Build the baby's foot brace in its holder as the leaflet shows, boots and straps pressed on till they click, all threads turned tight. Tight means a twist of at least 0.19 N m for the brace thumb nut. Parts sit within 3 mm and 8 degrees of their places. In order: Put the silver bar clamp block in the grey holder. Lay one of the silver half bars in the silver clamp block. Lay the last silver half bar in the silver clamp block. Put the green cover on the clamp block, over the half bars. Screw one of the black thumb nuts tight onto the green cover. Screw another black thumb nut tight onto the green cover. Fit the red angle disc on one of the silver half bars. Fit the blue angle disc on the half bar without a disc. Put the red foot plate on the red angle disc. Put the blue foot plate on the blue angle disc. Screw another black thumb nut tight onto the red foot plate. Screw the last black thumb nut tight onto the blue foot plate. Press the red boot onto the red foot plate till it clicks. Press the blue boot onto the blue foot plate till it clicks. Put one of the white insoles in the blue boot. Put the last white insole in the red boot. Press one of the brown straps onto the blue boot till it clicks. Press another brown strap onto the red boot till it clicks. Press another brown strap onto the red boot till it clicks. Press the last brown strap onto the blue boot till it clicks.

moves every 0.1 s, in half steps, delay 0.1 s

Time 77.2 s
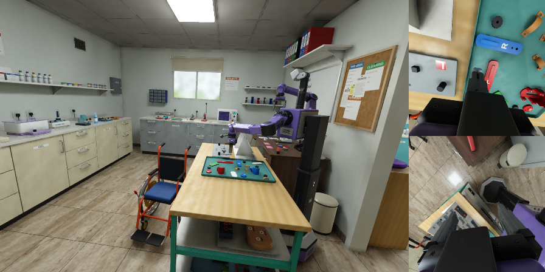C513 R702518711500600500582500443094e782486708 L562611598500600499492499400003e610544530

L500500497 B500500537
R497500497 B501500553
L500502494503500500500 B500500562
B500500562
B499500556
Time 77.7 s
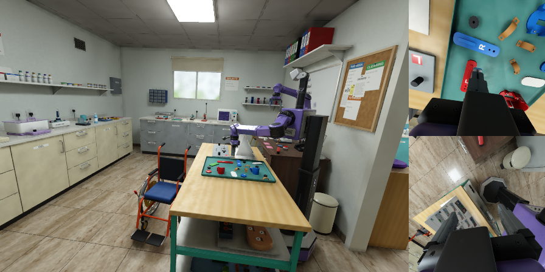C513 R687518708500600500589500455094e768486716 L565611577500600500505500400003e621545516

B500500543
R503500503 B499500524
L500498503
R502500504 L499498504
hold
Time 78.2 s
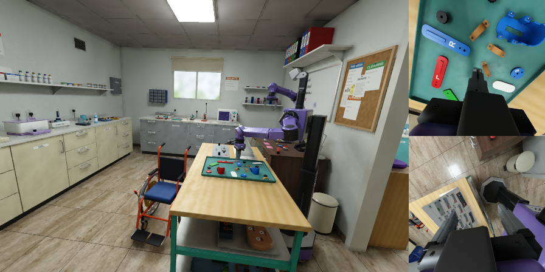C513 R675518704500600500594500467094e753486723 L570611558500600501518501402003e635545505

hold
L500500500
hold
hold
hold
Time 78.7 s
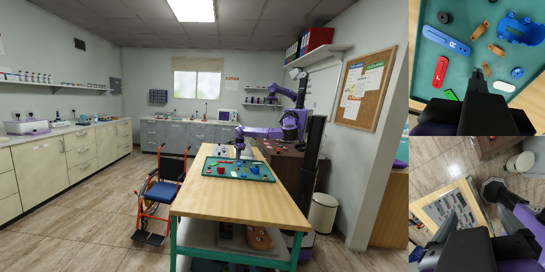C513 R675518704500600500594500467094e754486722 L570611559500600500518500402003e634545505

L488498516500492500500
L476498537500482500500
L453496570500464500500
L436494598500444500500
L425492620500424500500
L426490632500406500500
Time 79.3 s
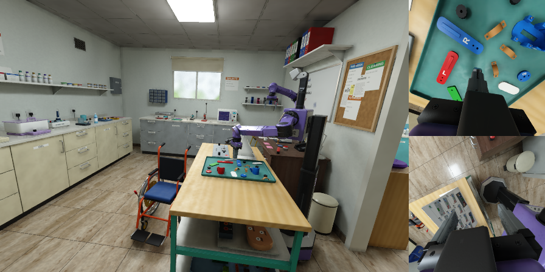C513 R675518704500600500594500467094e754486722 L565611567500600500533500406003e624540510

L435490631502390501500
L447490623502382501500
L460492611502376501500
L471492601502376501500
L480494591502374501500
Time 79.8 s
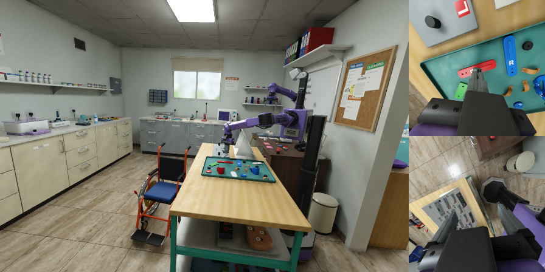C513 R675518704500600500594500467094e754486722 L552610592501600500587500451003e601528529

L485494585500376500500
L490494579500374500500e468474570
L494494574500374500500e473478569
L500496571500374500500
L501494567502376501500
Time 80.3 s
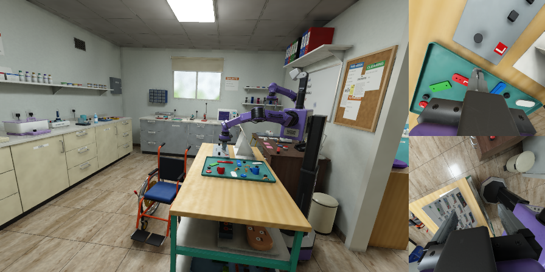C513 R675518704500600500594500467094e754486722 L549609608500600500594500533003e593522544

L503494564502376501500
L505494562502376501500e488476561
L509496560501374498500e490476560
L509496558501374498500e493476560
L510498556501374498500e496474563
